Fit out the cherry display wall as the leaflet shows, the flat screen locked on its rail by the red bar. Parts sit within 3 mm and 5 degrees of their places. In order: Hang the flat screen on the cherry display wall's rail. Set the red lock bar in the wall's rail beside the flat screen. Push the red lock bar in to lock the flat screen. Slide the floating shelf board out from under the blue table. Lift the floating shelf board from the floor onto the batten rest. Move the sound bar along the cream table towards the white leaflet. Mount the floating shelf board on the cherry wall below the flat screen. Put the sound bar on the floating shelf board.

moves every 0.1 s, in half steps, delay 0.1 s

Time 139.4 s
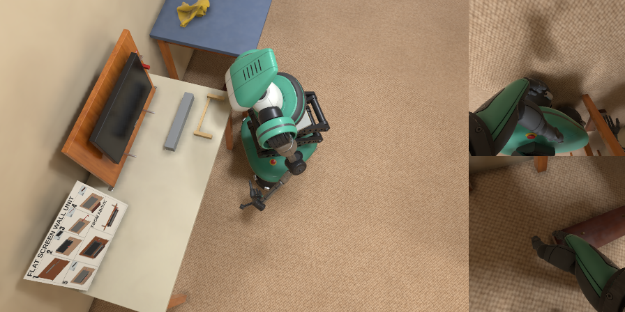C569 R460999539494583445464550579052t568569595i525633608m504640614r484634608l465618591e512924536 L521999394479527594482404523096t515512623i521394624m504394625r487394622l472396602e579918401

hold
hold
hold
R510500500500500498500
R520500502
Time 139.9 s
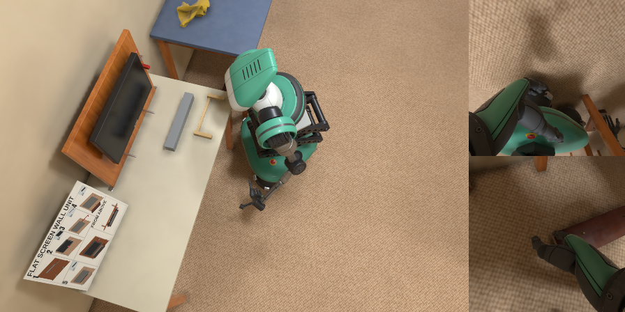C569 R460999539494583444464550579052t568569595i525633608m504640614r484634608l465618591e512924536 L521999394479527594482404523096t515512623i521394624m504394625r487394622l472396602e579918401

R533500500501500496500
R537502499499500494500
R535506498499500494500
R525510499499500496500
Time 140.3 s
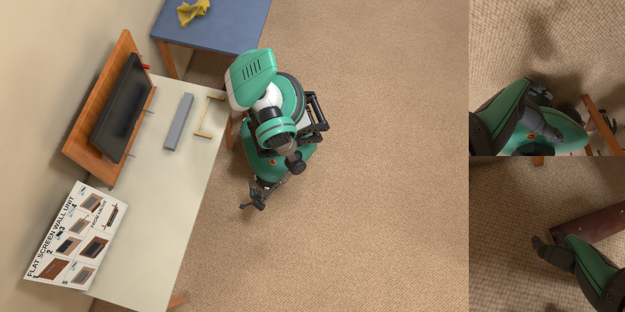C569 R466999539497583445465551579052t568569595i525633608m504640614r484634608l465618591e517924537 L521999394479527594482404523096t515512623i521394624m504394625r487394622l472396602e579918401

R518508499
R510506500500498498500
hold
hold
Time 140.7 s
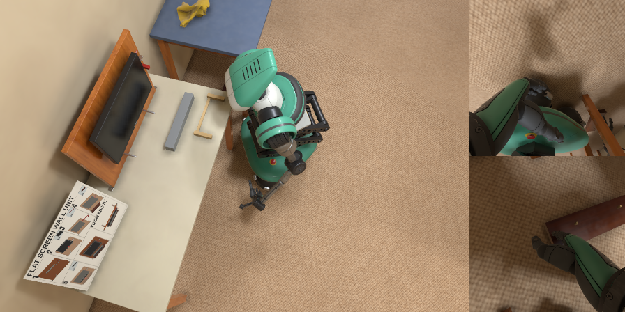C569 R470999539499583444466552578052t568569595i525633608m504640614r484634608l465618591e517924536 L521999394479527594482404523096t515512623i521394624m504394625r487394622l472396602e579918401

hold
R500500500
R500504500
R500508500
R500508500
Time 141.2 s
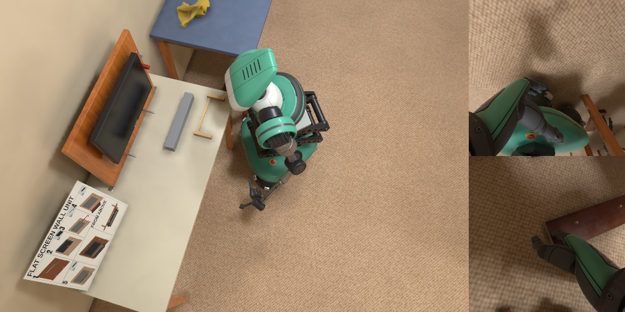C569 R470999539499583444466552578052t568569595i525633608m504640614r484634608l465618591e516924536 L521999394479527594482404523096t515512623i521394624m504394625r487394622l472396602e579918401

R500508500
R500508498m501500499
Rm501502497
R506502491m501508493
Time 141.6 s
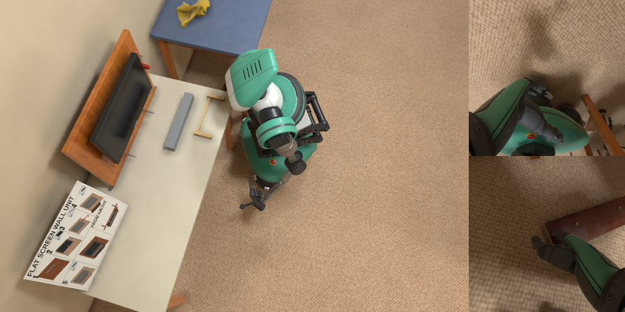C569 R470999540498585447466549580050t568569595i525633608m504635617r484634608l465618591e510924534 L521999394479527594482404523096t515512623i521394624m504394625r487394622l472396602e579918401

R504496489m500514490
Rm499512492
Rm497510494
Rm495507496
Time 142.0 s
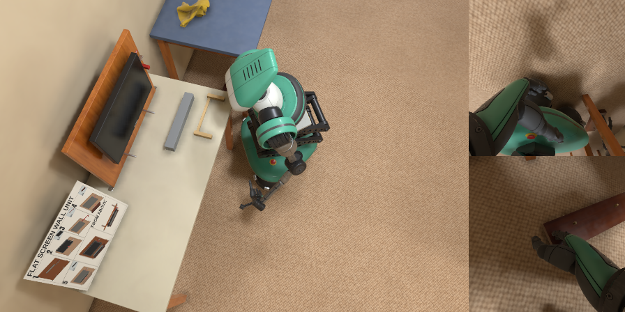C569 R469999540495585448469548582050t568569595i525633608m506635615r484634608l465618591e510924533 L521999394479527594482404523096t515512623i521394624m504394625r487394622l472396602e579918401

Rm494504499
R507492493m493501501
R509490494m493499503
R510488490
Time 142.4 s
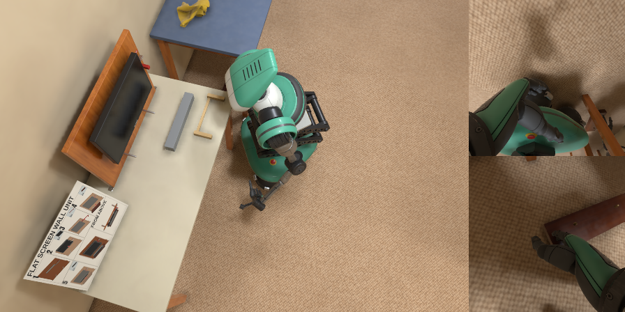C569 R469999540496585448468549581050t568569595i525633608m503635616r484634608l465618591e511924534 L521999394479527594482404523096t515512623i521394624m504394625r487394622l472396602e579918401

R507490485m496501500
R504494478m500506497
R501498476m506509494
R501500476m511510492
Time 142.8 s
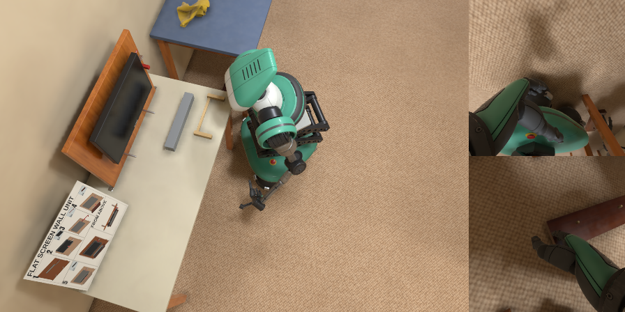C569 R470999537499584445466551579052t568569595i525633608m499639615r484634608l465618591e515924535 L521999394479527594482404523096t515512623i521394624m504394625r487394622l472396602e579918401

R499502475m512505494
R498504477m503498500
R500506480m497494504
R499504484m494495505
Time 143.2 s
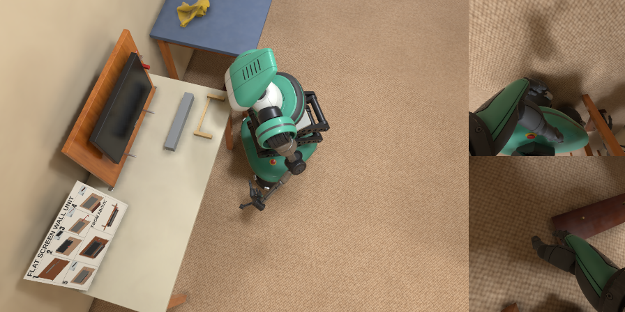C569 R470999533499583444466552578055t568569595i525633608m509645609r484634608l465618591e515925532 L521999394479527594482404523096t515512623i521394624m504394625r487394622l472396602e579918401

Rm493491508
Rm490489509
Rm490486510
hold
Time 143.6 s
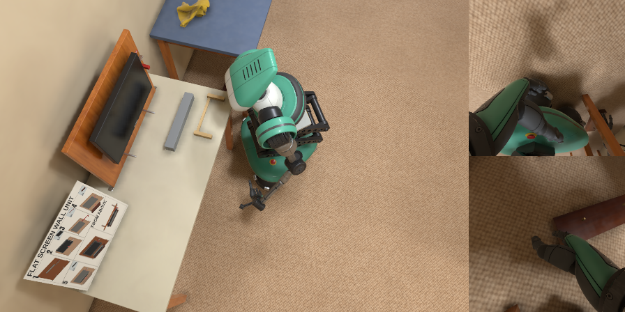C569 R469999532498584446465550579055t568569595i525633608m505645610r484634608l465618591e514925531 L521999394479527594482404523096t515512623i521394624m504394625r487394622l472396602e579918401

R502498498498502500500
R505494495494502497500
R495486495490506498500m498496502
R483480503490510500500
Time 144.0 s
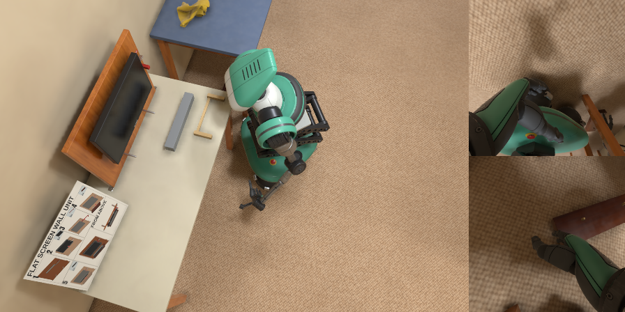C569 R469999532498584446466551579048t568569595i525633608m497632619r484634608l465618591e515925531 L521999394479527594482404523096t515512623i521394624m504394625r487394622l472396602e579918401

R470478509491514502500
R461478513491516502500
R463482511491516502500
R471486511493514503500
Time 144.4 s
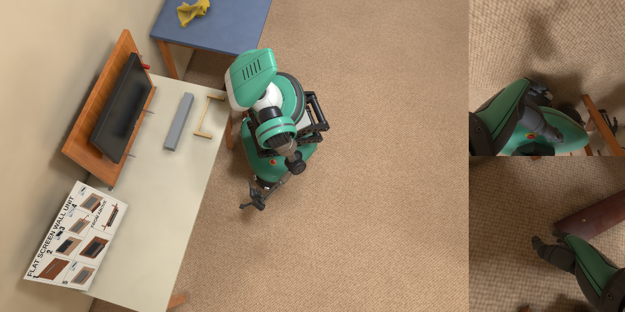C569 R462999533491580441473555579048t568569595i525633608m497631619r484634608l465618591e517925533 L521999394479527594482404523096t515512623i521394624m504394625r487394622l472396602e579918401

R483492505495508503500
R491496502
hold
hold
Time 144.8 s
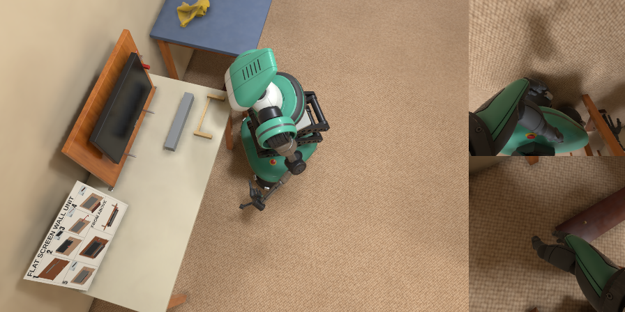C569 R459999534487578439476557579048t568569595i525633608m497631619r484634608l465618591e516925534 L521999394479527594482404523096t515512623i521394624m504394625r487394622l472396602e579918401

hold
Re502502488
Re502504478
Re499504473
Re497504473
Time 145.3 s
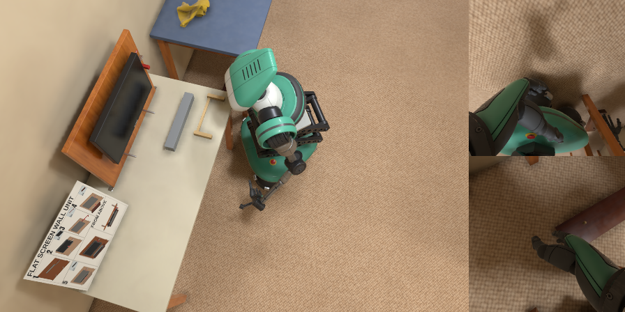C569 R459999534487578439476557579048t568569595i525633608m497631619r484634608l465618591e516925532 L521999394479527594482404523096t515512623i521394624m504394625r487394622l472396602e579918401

Re495504473
Re495504473
hold
Re496500487
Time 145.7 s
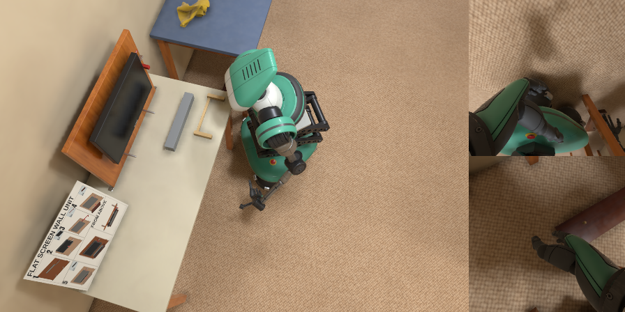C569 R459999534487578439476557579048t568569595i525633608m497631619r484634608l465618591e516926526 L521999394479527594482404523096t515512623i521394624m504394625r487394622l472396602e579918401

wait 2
R502500500
hold
Ri500498502m504497502r501498502l502496504
Rm506500500l504494506
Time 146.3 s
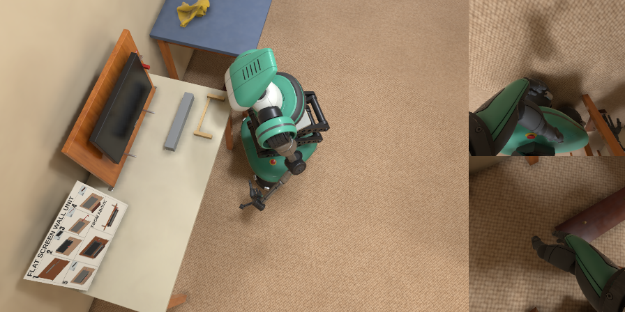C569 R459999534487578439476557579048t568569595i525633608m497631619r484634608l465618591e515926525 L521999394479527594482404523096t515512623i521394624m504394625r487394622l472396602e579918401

Rm506502499r501498502l504494506
Rm504503498l504494505
Rl502494504
Rm501501499l502494505
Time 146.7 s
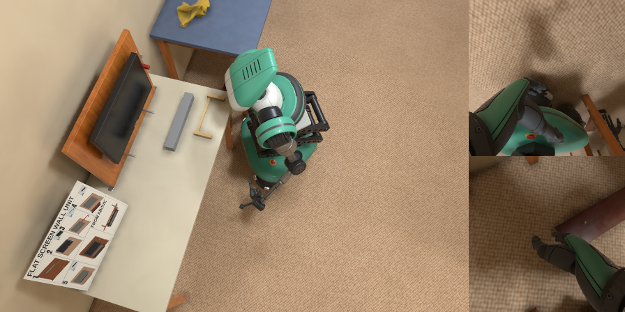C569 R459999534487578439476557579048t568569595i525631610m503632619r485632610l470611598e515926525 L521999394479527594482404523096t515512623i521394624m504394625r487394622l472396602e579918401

hold
hold
Rl501499501
hold
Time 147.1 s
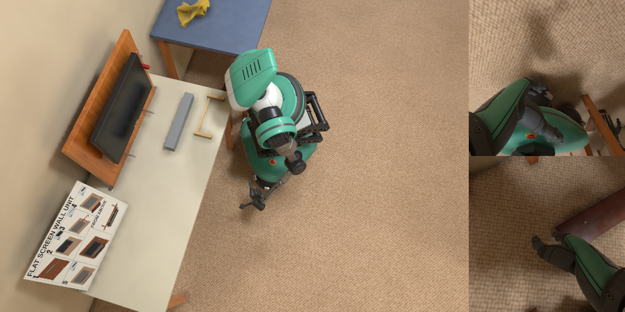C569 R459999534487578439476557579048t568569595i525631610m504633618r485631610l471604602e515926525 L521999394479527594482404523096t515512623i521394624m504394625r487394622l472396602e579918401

hold
R503500505500502500500
R508500512502504498500
R516500523504506499500
R522500533504508499500
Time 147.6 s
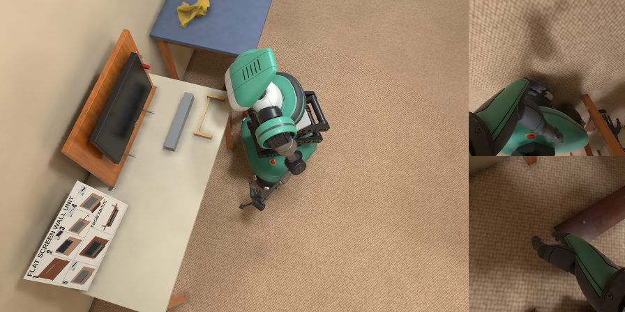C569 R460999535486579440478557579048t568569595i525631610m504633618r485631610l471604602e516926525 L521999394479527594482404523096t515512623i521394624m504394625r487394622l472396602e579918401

R525502539504508499500
R525502541507508497500
R527502542507510497500
R527500542507510497500
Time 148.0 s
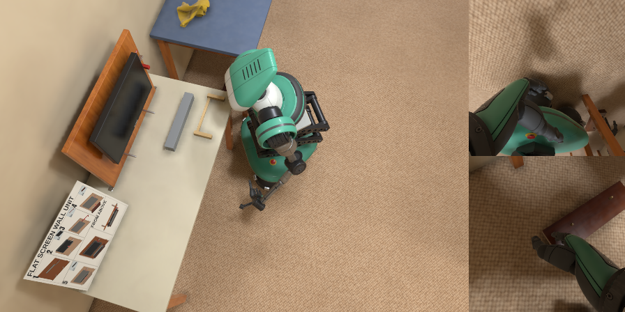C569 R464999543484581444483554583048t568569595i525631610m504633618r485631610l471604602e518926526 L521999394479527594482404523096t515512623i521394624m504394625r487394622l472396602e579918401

R525500541504510499500
R524500537504508499500
R517502528504506499500
R511500518504504499500
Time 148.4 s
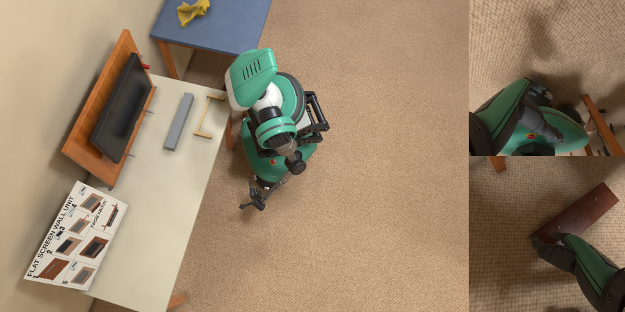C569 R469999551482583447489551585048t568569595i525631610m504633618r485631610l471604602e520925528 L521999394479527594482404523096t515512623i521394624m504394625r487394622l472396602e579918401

R504500509
hold
hold
hold
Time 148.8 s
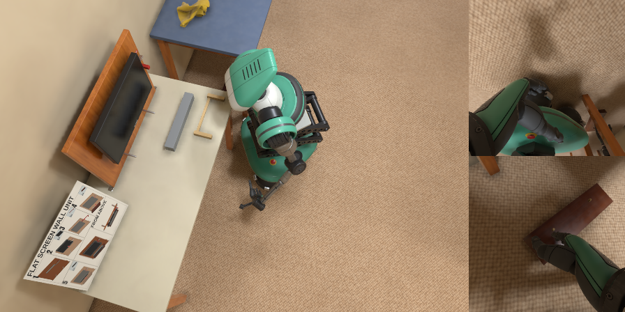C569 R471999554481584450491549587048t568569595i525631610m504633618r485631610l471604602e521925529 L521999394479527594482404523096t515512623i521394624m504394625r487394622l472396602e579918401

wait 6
B501498500
B501496501
B502493501
B503492501
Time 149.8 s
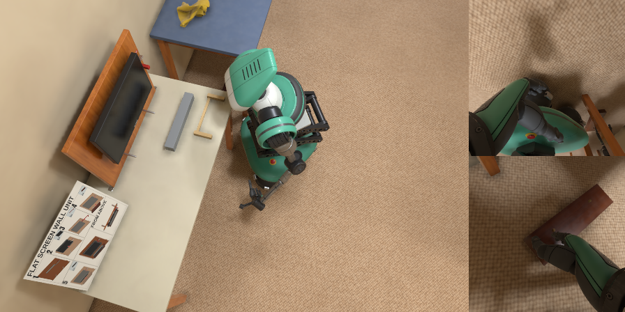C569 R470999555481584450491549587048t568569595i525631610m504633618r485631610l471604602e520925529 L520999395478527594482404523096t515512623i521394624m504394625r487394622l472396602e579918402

B503491501
B503491502
B503491502
B503491501
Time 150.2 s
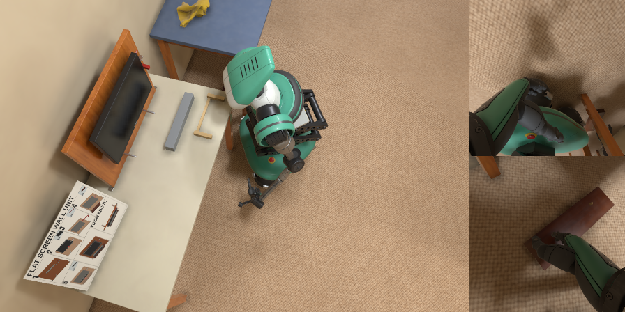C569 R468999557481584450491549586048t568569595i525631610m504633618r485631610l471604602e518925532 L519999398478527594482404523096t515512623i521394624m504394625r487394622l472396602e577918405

B503493501
B502495501
B501497501
hold
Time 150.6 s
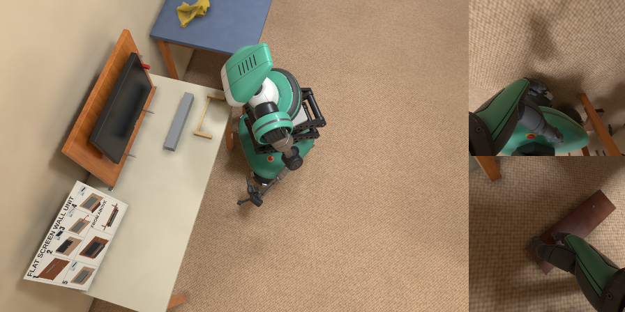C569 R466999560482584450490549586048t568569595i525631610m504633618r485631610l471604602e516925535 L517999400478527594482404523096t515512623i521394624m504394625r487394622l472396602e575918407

hold
hold
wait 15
Rm500510494
hold
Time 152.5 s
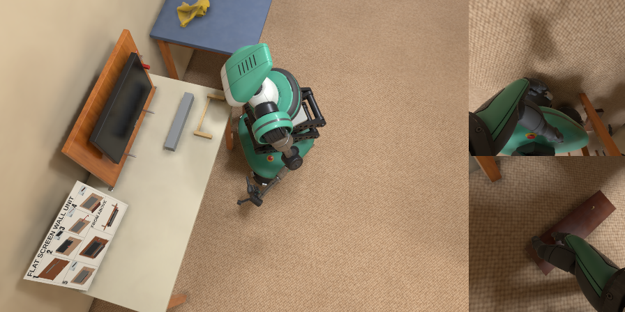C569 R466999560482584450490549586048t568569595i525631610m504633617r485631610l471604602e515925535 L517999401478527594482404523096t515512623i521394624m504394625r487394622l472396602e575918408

Rm500509494
hold
Rm500501499
hold
hold
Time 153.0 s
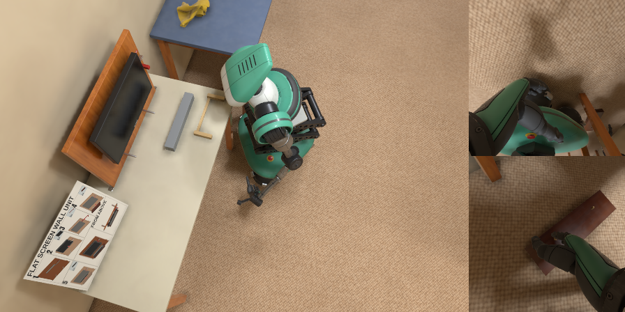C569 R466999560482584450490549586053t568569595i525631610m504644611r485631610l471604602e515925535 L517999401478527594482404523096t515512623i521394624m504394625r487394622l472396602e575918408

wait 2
R499498506498506502500
R496498511495510503500
R495502513493512503500
R496508511493510503500
